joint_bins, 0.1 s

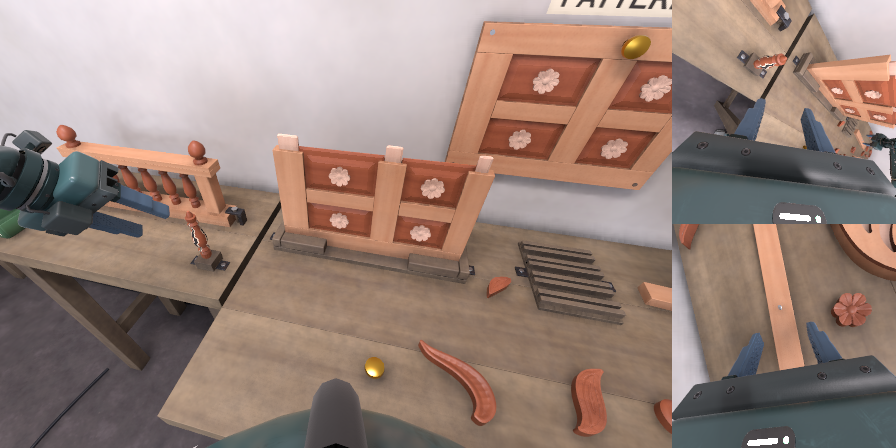R joints 89 68 -111 57 -113 79 105, 413 -706 67, -20 -53 -82, -94 34 1, 61. L joints 26 64 -6 119 -94 83 49, 448 288 204, 43 -44 -79, 12 -84 53, 51. Torso joints 342. Base. Head 0 42. Camera 113 0 497, 74 0 -67, 0 -100 0

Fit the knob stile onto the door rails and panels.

123 127 128 123 129 122 128 142 128 128 128 128 128 128 128 118 128 128 128 128 128 128
